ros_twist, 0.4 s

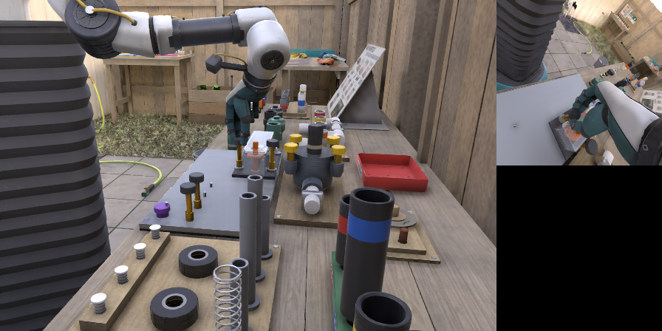R 437 -390 97, 1 1 -100, -3 100 1, 20, tips 15 26 124, 24 62 126, 6 60 126, -10 40 66, -22 39 59. Base. Camera 127 -1180 326, 36 87 -33, 92 -39 0

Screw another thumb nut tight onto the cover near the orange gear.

twist: {linear: {x: -0.001, y: -0.002, z: 0.000}, angular: {x: -0.02, y: 0.01, z: -0.55}}
gripper: {position: 0.003}
thumb: {thumb_x: 0.002, thumb_y: 0.028, thumb_z: -0.010}
index: {index_x: -0.001, index_y: -0.014, index_z: -0.005}
middle: {middle_x: 0.000, middle_y: -0.014, middle_z: -0.005}
ring: {ring_x: 0.000, ring_y: 0.000, ring_z: -0.011}
little: {little_x: 0.002, little_y: 0.000, little_z: -0.006}
cmd_vel: {linear: {x: 0.000, y: 0.000}, angular: {z: 0.000}}
